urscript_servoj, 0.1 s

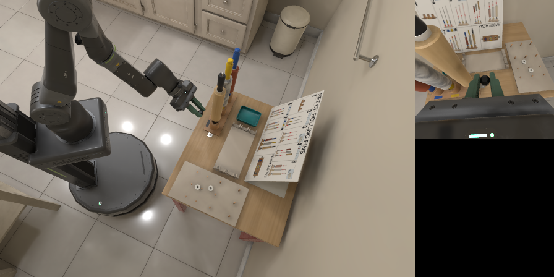R joints 2 38 118 -120 31 -29, 570 -87 241, 57 -47 -67, -63 -77 0, 20. Torso joints 486. Base. Camera 454 -541 1092, 13 36 -92, 97 -24 4
servoj([0.0384, 0.6633, 2.0517, -2.1013, 0.5477, -0.4991])
rq_move(208)
set_torso([0.486])
set_base([0.000, 0.000, 0.0000])

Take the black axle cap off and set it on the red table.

servoj([0.1011, 0.7928, 2.0547, -2.3274, 0.6118, -0.2854])
rq_move(255)
